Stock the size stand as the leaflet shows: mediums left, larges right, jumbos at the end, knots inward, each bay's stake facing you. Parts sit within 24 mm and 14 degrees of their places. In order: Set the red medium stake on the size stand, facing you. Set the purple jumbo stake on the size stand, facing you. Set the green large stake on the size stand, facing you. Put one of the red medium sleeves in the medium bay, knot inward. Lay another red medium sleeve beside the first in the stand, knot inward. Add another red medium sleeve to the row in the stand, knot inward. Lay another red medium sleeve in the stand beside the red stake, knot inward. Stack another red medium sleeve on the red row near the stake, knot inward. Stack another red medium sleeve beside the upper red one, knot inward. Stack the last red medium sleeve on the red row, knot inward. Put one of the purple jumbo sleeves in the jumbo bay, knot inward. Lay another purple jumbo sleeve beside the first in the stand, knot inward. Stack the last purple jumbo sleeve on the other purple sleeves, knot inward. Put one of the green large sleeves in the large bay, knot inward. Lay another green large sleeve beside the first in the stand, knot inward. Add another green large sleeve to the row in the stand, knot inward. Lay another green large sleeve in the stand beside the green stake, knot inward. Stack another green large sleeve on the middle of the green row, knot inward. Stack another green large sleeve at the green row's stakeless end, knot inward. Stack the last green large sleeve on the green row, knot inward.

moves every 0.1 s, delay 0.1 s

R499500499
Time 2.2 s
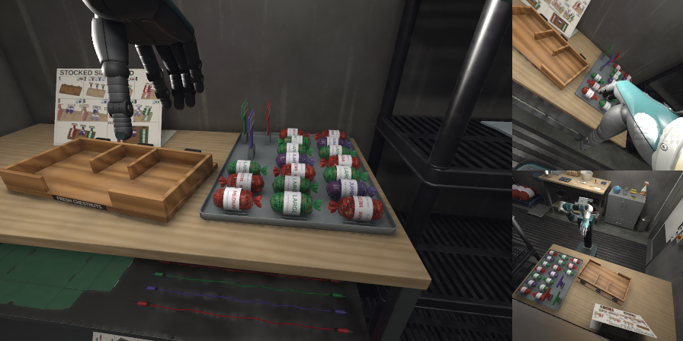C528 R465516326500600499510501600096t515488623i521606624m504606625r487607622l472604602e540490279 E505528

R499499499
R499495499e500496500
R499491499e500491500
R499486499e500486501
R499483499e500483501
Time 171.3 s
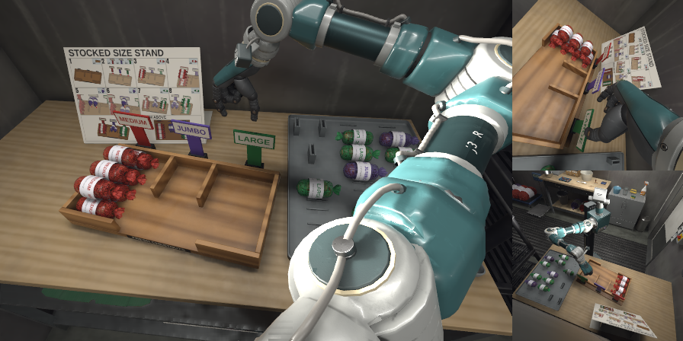C548 R492582375511599496412512547041t515508624i515585625m506543574r490540566l479539559e578539325 E445548

R567499521501522502500
R567499521501521502500
R567499520502520501500
R566500520502520501500
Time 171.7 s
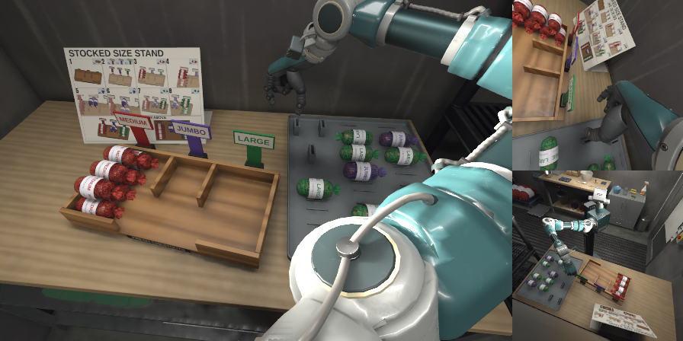C548 R519582384506600494430509571041t515508624i515585625m506543574r490540566l479539559e588532309 E445548

R565500520502520501500
R565499520502519501500
R565499520502518500500
R565500520501518500500
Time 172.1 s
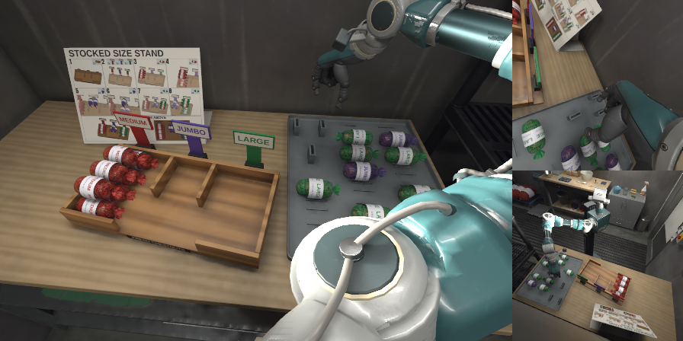C548 R546582393503600495452506587041t515508624i515585625m506543574r490540566l479539559e592530300 E445548

R565500520501518500500
R564500520502518500500
R562504519502517500500
R559511518502516500500
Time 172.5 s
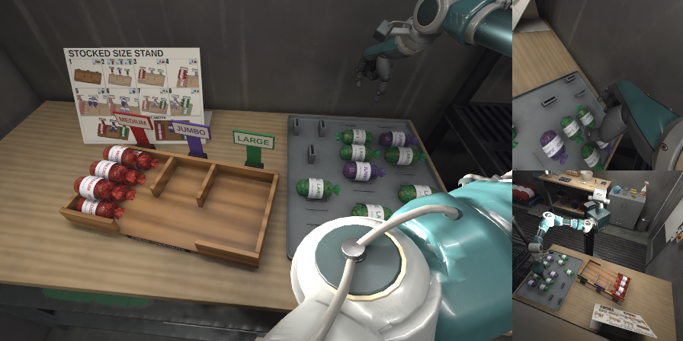C548 R572582401501600496475504597041t515508624i515585625m506543574r490540566l479539559e593531298 E445548

R554521517502514500500
R549531516502513500500
R543541514502512499500
R539549513501510499500
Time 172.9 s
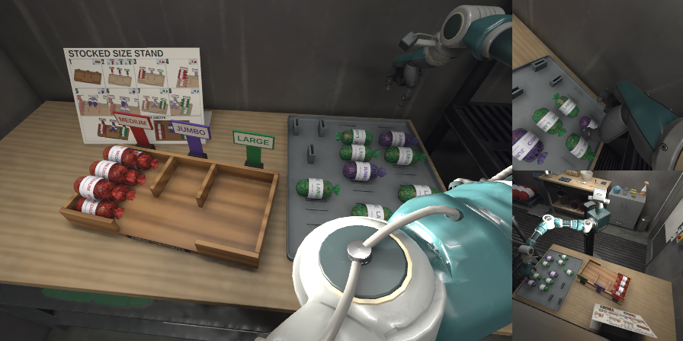C548 R594594408499600498494502600041t515508624i515585625m506543574r490540566l479539559e593537302 E445548

R535552512501509499500
R531550511501508499500
R525543508501507499500
R518534506501505499500
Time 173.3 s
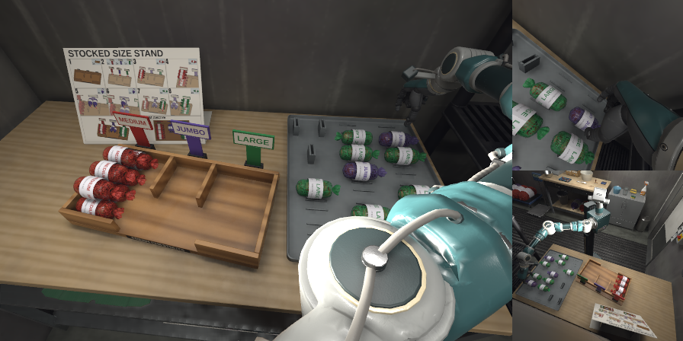C548 R608614412499600499505501600041t515508624i515585625m506543574r490540566l479539559e590548309 E445548

R510522503501503499500
R504513501
hold
R499501499
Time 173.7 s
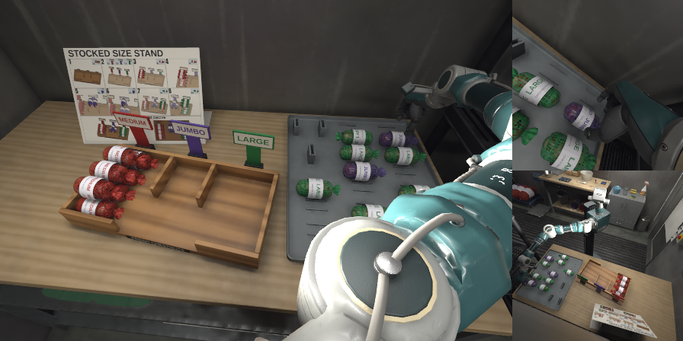C548 R611621413500600500508500600041t515508624i515585625m506543574r490540566l479539559e589552312 E445548

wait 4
R497499499
R496499499
R496500499
hold
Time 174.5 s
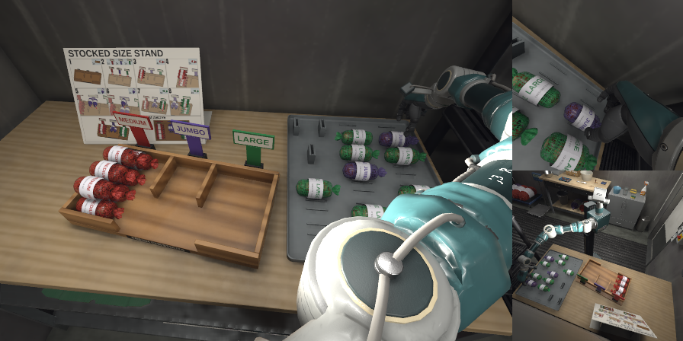C548 R611621414500600500508500600041t515508624i515585625m506543574r490540566l479539559e589552312 E445548

hold
hold
R498506499500501500500
R498514499
R499522499
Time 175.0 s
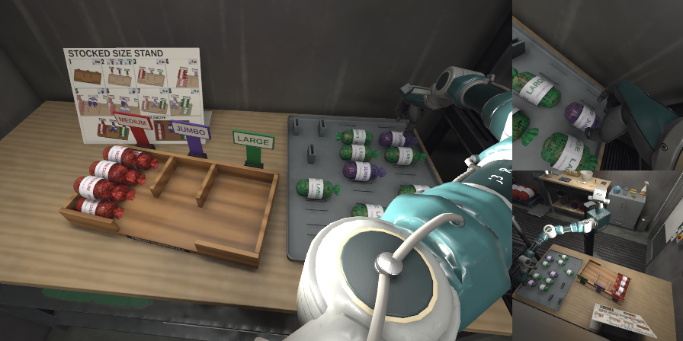C548 R611623414500600500509500600041t515508624i515585625m506543574r490540566l479539559e589553313 E445548

R499525499
R499521498
R498515498t499503500i500497500
R498508498t499505500i500495500
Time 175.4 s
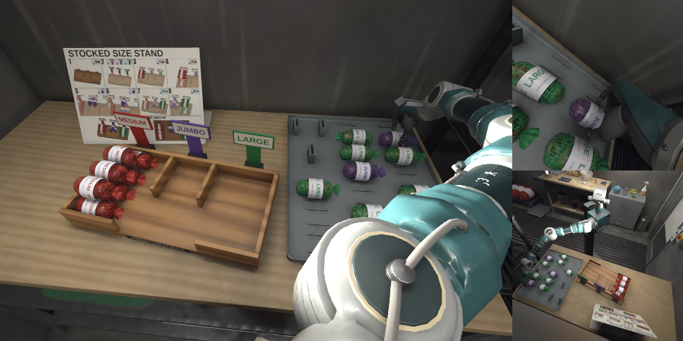C548 R611633414500600500509500600041t515509624i515585625m506543574r490540566l479539559e587558314 E445548

R498503499t500505500i500495500
R498500498t500499500i500495500
Ri500495500
Rt500504500
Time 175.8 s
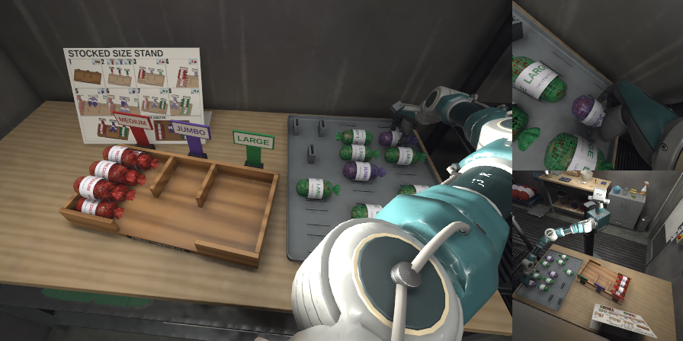C548 R611634414500600500509500600036t515511624i515580625m506543574r490540566l479539559e587559314 E445548

Rt501512499i501490499m500500498r500501498l500500498
Rt501519498i502485497m500500497r500500497
Ri502484497m500500497l501500497
R498499499t501519498i502482497m500500497r500500497
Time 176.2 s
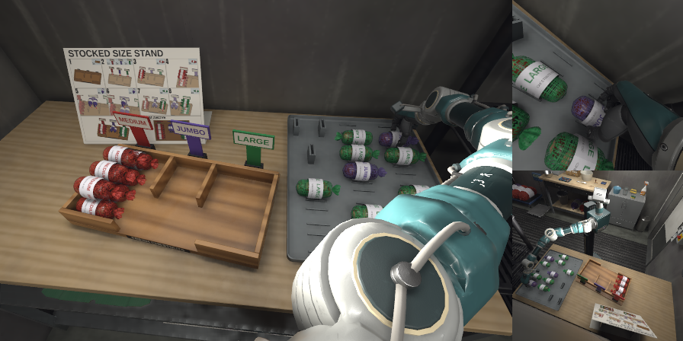C548 R611635414500600500509500600033t515512624i515577625m506543571r490540563l479539557e587559314 E445548

Rm500500497r500500497l501501498
Rm500500497r500500497l500500498
R498494498m500500497r500500497l500500498e497497504
R498486498e497489503
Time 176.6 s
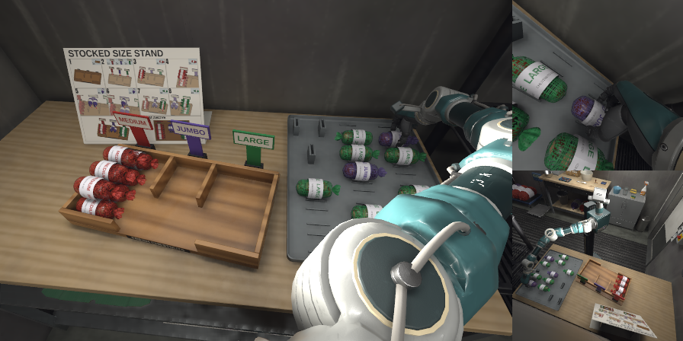C548 R611635414500600500509500600033t515513624i515577625m506544567r491540560l479540554e587559314 E445548

R498477498m500500497r500501497l500501498e497481503
R498471498e498478503
R498471498e498479503
R498475498m500501498r499501499l500501498e498483503
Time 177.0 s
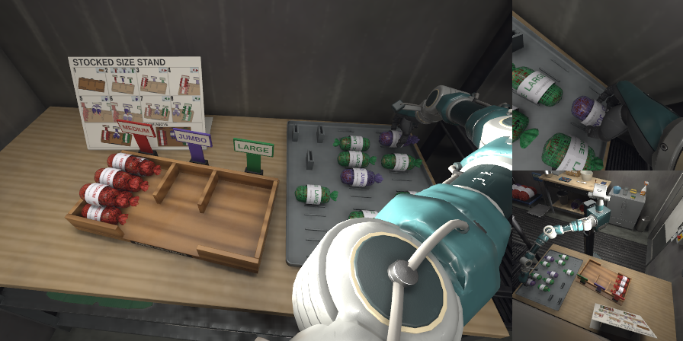C548 R611633414500600500509500600033t515513624i515577625m506544564r491541557l479541552e587557314 E445548

R498481498e497486503
R498489498e496492505
Rr500502499
hold
